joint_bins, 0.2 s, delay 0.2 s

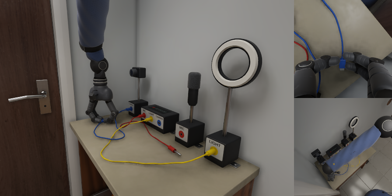R joints 105 -11 -121 81 -58 18 54, 732 277 2, 1 1 -100, -63 77 0, 9, tips 0 -19 158, 15 8 159, -15 17 160. Torso joints 712. Base. Camera 478 -466 304, 55 80 -23, 83 -56 2

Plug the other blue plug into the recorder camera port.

130 129 130 129 127 129 128 0 128 132 126 128 126 126 128 125 126 128 128 128 128
